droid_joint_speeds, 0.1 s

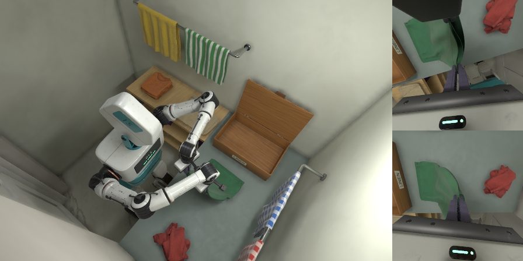R joints 119 1 -100 66 -60 93 77, 475 36 1098, 1 1 -100, -24 -97 -1, 4. L joints 128 27 -97 111 125 -88 68, 340 69 1097, 1 0 -100, -24 -97 0, 6. Torso joints 355. Base. Camera 583 -324 2303, -24 45 -86, 84 54 5

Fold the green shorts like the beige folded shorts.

[0.36, 0.00, -0.13, -0.14, 0.37, -0.01, 0.22, 0.99, 0.15, 0.15, 0.19, -0.23, 0.12, -0.45, -0.59, 0.96, 0.005, 0.000, 0.000, 0.00]
